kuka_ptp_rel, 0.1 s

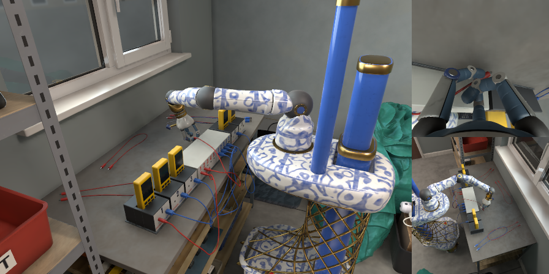R joints -25 84 -67 64 57 83 64, 574 -76 786, -31 -13 -94, -8 -98 17, 9, tips 0 1 135, -18 -10 95, -15 2 148. Torso joints 528. Base. Camera -111 1057 1501, 42 -78 -47, -89 -46 -4

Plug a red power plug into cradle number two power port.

GRIP(6.9)
SET_thumb({thumb_x 0.0, thumb_y -14.6, thumb_z 9.1})
